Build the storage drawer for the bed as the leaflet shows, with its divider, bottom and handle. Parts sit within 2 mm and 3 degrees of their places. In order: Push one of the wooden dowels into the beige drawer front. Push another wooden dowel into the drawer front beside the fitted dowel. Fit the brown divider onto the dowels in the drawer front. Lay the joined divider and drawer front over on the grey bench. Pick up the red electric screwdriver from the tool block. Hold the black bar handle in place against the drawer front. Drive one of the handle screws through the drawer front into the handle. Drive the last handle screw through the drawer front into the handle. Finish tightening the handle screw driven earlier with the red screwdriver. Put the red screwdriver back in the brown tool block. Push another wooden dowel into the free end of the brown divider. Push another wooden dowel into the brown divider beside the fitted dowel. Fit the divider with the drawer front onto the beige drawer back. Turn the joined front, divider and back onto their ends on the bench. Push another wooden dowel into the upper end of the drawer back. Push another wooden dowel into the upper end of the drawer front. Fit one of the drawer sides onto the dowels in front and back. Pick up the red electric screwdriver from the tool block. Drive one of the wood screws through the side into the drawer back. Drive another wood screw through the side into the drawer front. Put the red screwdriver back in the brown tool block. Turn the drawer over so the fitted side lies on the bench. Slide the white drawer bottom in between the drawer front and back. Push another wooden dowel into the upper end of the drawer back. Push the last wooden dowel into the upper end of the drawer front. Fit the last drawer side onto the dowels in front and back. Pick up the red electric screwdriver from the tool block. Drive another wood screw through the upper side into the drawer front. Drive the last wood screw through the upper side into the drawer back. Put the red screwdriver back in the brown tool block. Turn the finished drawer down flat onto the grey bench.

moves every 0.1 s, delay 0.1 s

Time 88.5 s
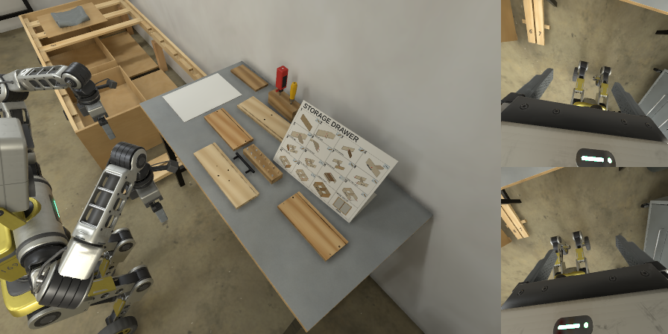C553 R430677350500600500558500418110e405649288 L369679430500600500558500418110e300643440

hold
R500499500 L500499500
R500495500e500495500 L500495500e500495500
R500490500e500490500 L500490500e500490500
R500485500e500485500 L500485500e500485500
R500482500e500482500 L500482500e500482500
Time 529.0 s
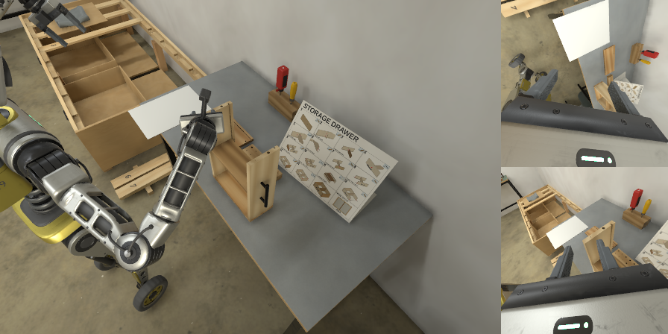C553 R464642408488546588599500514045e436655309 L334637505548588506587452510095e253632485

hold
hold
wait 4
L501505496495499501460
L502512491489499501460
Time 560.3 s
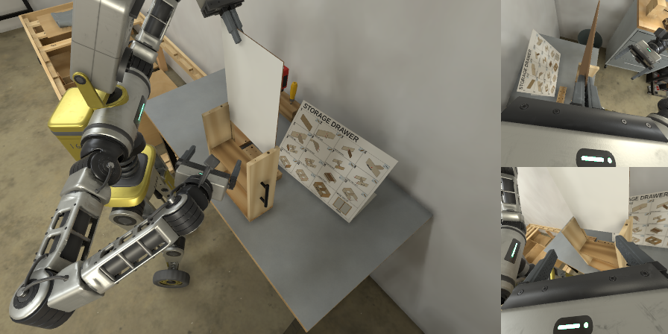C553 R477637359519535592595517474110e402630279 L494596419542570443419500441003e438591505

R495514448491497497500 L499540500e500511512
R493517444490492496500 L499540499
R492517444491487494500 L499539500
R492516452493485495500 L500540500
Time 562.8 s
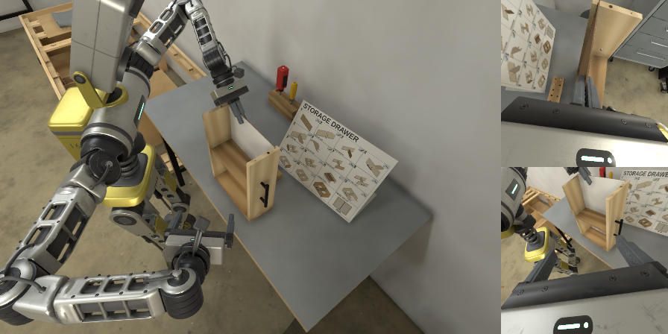C553 R473647326503548587600503495110e400628279 L494663419542571443419500441003e444610516

L499501500
L499499499
R500500500 L499499499501500501527
hold
L499499500
hold
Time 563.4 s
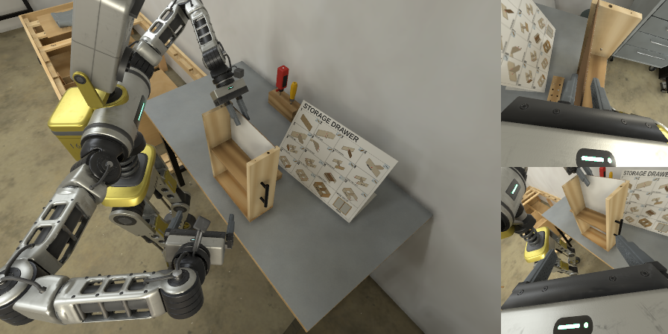C553 R473647326503548587600503495110e400628279 L493662419542571443419500441030e444610516

L500499501
L498495504
L494489508
L490480515
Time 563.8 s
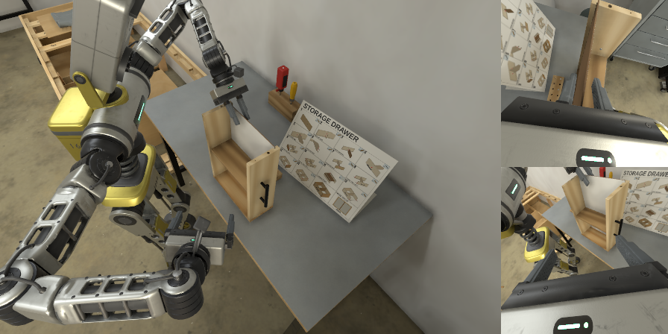C553 R473647326503548587600503495110e400628279 L493661420541571443419500441030e442610518

L489474520
L500472518
L516477513501500502490
L536491506501500503500
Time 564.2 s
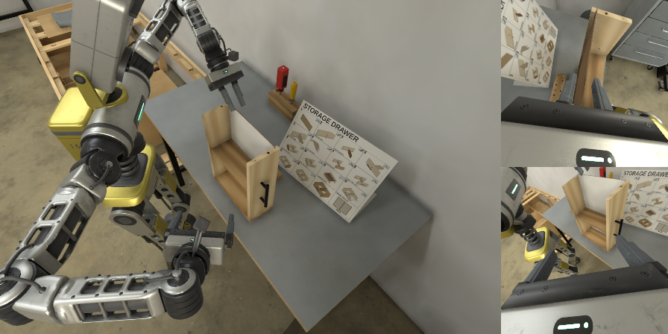C553 R473647326503548587600503495110e400628279 L491650428541571444419500441030e436611522

L549508500501500503500e525500483
L550526498502500502500e529504480
L544540499503500502500e529511481
L536551500503500502500e527517484
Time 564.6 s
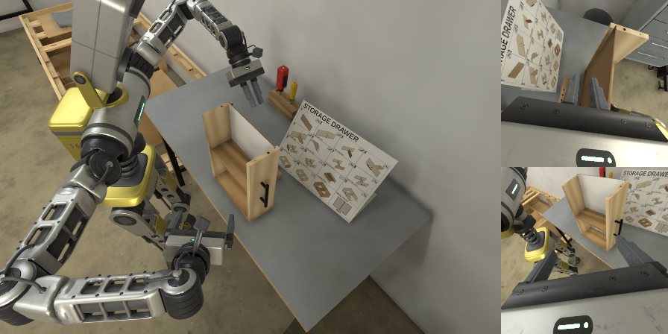C553 R473647326503548587600503495110e400628279 L510656428538575445419498441020e448613515

L529558501503500501500e524520486
L522561500503501501500e522522487
L516563500503501501500e520523487
L511565501503501501500
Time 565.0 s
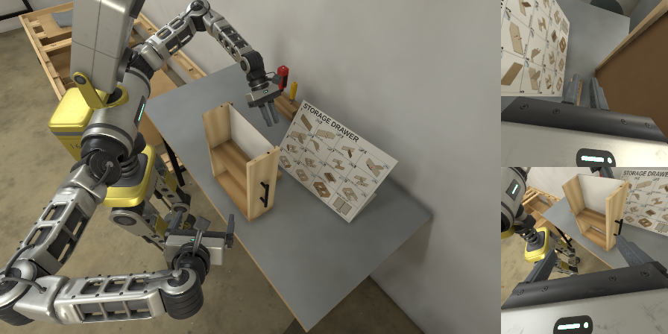C553 R473647326503548587600503495110e400628279 L521677428535578448419498442020e455620510

L508565501503501501500
L505565501503501501500e516528485
L503564501503501501500
L501560501503501501500
